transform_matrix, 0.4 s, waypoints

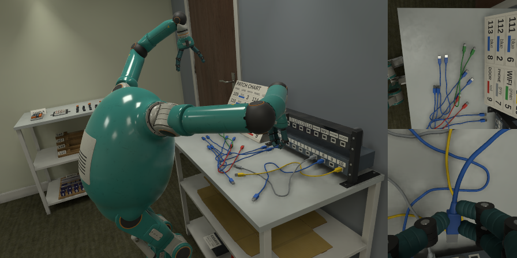R 472 -375 925, 9 5 -99, 26 96 7, 6, tips 0 -11 144, 12 11 146, -12 12 146. L 457 206 1234, 18 5 -98, 95 -27 15, 126, tips 0 75 145, 12 -74 147, -12 -74 147. Base. Camera -347 -1053 1413, 49 80 -35, 82 -56 -11
right matrix: -0.960 0.265 0.089 0.472 0.270 0.961 0.051 -0.375 -0.072 0.074 -0.995 0.925; gripper: 0.006; thumb: 0.000 -0.011 0.144; index: 0.012 0.011 0.146; middle: -0.012 0.012 0.146
left matrix: 0.262 0.949 0.175 0.457 0.960 -0.274 0.053 0.206 0.098 0.154 -0.983 1.234; gripper: 0.126; thumb: 0.000 0.075 0.145; index: 0.012 -0.074 0.147; middle: -0.012 -0.074 0.147
base: 0.000 0.000 0.000

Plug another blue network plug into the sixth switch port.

right matrix: -0.991 0.088 0.099 0.540 0.095 0.993 0.073 -0.400 -0.092 0.081 -0.992 0.879; gripper: 0.000; thumb: 0.000 0.019 0.125; index: 0.012 -0.013 0.133; middle: -0.012 -0.014 0.133
left matrix: 0.274 0.945 0.176 0.456 0.957 -0.287 0.049 0.206 0.097 0.155 -0.983 1.234
